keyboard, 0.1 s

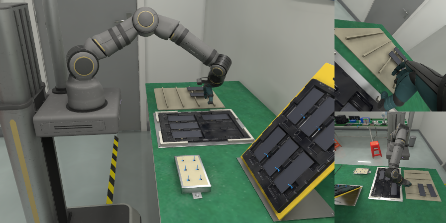R 177 461 1106, 0 100 0, -11 0 99, 32, tips 13 9 91, 13 69 92, 5 37 62. Base. Camera 497, 0 42 91, 100 -1 0

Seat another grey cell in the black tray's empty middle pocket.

> a3 w24
